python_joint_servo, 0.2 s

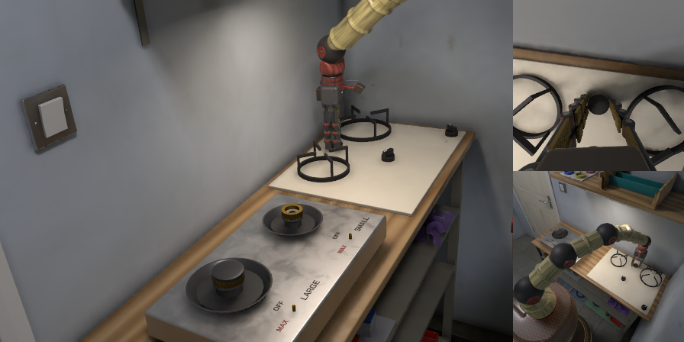R joints 21 58 17 53 0 52 -31, 754 -275 39, -1 0 -100, 18 -98 0, 44. Torso joints 299. Base. Camera 86 1131 699, 51 -74 -43, -84 -53 -10
arm.servo_j([0.365, 1.019, 0.288, 0.929, 0.000, 0.903, -0.541])
arm.gripper.move(0.044)
torso.move(0.299)
base.move(0.000, 0.000, 0.000)

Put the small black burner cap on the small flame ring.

arm.servo_j([0.348, 0.935, 0.301, 0.989, -0.001, 0.913, -0.524])
arm.gripper.move(0.039)
